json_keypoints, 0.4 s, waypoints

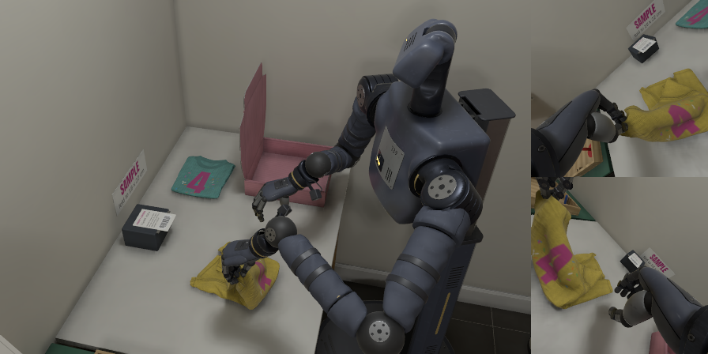R 396 -137 141, 18 -1 -98, 98 -9 18, 28, tips 15 25 124, 21 68 125, 4 68 125, -12 69 122, -28 71 109. L 520 91 182, 3 -1 -100, -87 49 -3, 0, tips 17 -39 124, 22 -53 126, 8 -50 125, -13 -47 122, -28 -49 109. Base. Camera 639 1026 1264, -15 -76 -63, -98 19 0
{"right": {"points": [374.3, -135.6, 258.5, 372.3, -134.9, 136.1, 419.7, -139.4, 144.9], "thumb": [15.3, 25.0, 124.5], "index": [21.0, 68.3, 125.4], "middle": [4.0, 68.4, 125.2], "ring": [-12.5, 68.8, 121.6], "little": [-27.9, 70.8, 109.3]}, "left": {"points": [516.5, 92.4, 302.3, 511.2, 95.5, 182.1, 528.7, 85.8, 182.7], "thumb": [16.8, -39.0, 124.2], "index": [22.3, -52.6, 126.2], "middle": [7.9, -50.3, 125.4], "ring": [-12.6, -47.3, 121.9], "little": [-28.1, -49.2, 108.7]}, "base": [0.0, 0.0, 0.000]}

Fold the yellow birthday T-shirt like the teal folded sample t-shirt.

{"right": {"points": [374.3, -135.8, 258.5, 372.5, -135.2, 136.1, 419.6, -139.7, 144.8], "thumb": [15.3, 25.3, 124.4], "index": [21.0, 68.4, 125.4], "ring": [-12.5, 68.9, 121.7], "little": [-27.8, 70.9, 109.2]}, "left": {"points": [469.1, 149.0, 296.8, 471.3, 149.3, 176.4, 490.4, 141.9, 178.5], "thumb": [20.6, -78.8, 101.1], "index": [18.7, -28.3, 113.6], "middle": [4.8, -39.2, 118.5], "little": [-28.0, -49.1, 108.7]}, "base": [-0.2, 0.0, 0.000]}
